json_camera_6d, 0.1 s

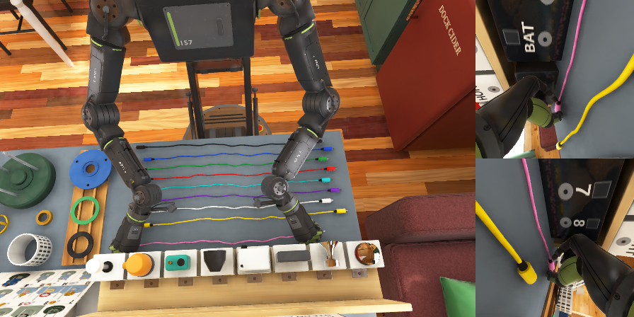R -378 280 957, -70 38 61, 11 90 -43, 14, tips 14 26 124, 15 67 125, 6 43 74, -10 40 66, -21 39 60. L 248 234 945, 76 26 60, -3 -90 43, 12, tips 14 -28 124, 15 -65 126, 7 -44 66, -10 -41 60, -22 -40 55. Base. Camera 988, -4 -37 -93
{"right": {"position": [-0.378, 0.280, 0.957], "rotation": [0.706, 0.231, 0.670, 0.115, 0.896, -0.430], "gripper": 0.014, "thumb": [0.014, 0.026, 0.124], "index": [0.015, 0.067, 0.125], "middle": [0.006, 0.043, 0.074], "ring": [-0.010, 0.040, 0.066], "little": [-0.021, 0.039, 0.060]}, "left": {"position": [0.248, 0.234, 0.945], "rotation": [-0.649, 0.349, 0.676, -0.031, -0.900, 0.435], "gripper": 0.012, "thumb": [0.014, -0.028, 0.124], "index": [0.015, -0.065, 0.126], "middle": [0.007, -0.044, 0.066], "ring": [-0.010, -0.041, 0.060], "little": [-0.022, -0.040, 0.055]}, "base": [0.000, 0.000, 0.000]}

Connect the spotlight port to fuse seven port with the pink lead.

{"right": {"position": [-0.377, 0.281, 0.962], "rotation": [0.711, 0.230, 0.665, 0.115, 0.895, -0.432], "gripper": 0.013, "thumb": [0.026, 0.028, 0.124], "index": [0.015, 0.067, 0.125], "middle": [0.006, 0.043, 0.074], "ring": [-0.010, 0.040, 0.066], "little": [-0.021, 0.039, 0.060]}, "left": {"position": [0.248, 0.234, 0.946], "rotation": [-0.649, 0.348, 0.676, -0.031, -0.900, 0.434], "gripper": 0.012, "thumb": [0.015, -0.027, 0.124], "index": [0.015, -0.066, 0.126], "middle": [0.007, -0.044, 0.072], "ring": [-0.010, -0.041, 0.062], "little": [-0.022, -0.040, 0.056]}, "base": [0.000, 0.000, 0.000]}
